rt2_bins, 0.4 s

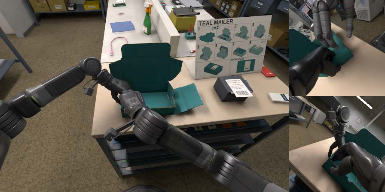R 411 73 86, 38 18 -91, 82 37 42, 48, tips 15 15 125, 21 77 126, 4 78 125, -13 79 122, -28 81 109. L 484 100 24, 0 -1 -100, 5 100 -1, 5, tips 16 -38 123, 21 -59 124, 4 -58 124, -12 -60 121, -27 -57 109. Base. Head 0 48. Camera 77 1 542, 66 0 -75, 0 -100 0

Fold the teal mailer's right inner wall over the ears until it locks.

0 136 100 151 125 131 141 127 128 128 128 128 128 128 128 128 128 128 128 128 128 128 128 128 128 128 128 128 128 255 128 128 128 128 128 128 128 128 128 128 128 128 128 128 128 128 128 128 128 128
